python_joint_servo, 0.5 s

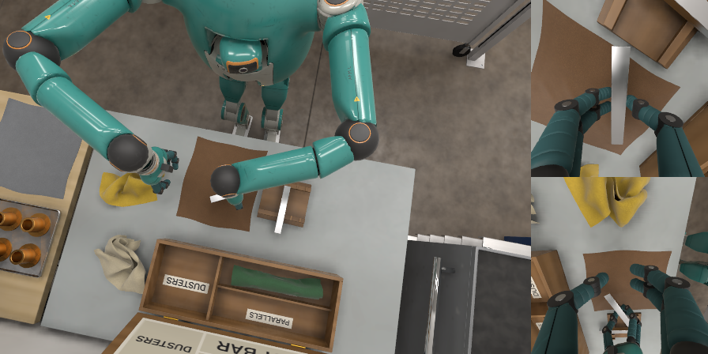R joints 103 53 -76 94 101 -90 -117, 489 -121 1013, -1 1 -100, -100 0 1, 29, tips 0 -24 145, 12 22 147, -12 22 146. L joints 96 40 -80 88 -88 83 94, 494 60 915, 0 0 -100, 90 44 0, 14, tips 0 15 146, 12 -17 146, -12 -16 147. Torso joints 469. Base. Camera 578 163 1804, -16 -3 -99, -20 98 0
right.servo_j([1.800, 0.929, -1.333, 1.636, 1.766, -1.563, -2.047])
right.gripper.move(0.029)
right.move_thumb(0.000, -0.024, 0.145)
right.move_index(0.012, 0.022, 0.147)
right.move_middle(-0.012, 0.022, 0.146)
left.servo_j([1.682, 0.706, -1.390, 1.536, -1.540, 1.447, 1.636])
left.gripper.move(0.014)
left.move_thumb(0.000, 0.015, 0.146)
left.move_index(0.012, -0.017, 0.146)
left.move_middle(-0.012, -0.016, 0.147)
torso.move(0.469)
base.move(0.000, 0.000, 0.000)

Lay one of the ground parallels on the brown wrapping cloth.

right.move_thumb(0.000, -0.024, 0.146)
right.move_middle(-0.012, 0.023, 0.147)
left.servo_j([1.690, 0.620, -1.396, 1.498, -1.560, 1.443, 1.364])
left.gripper.move(0.000)
left.move_thumb(0.000, -0.003, 0.138)
left.move_index(0.012, -0.004, 0.142)
left.move_middle(-0.012, -0.002, 0.141)
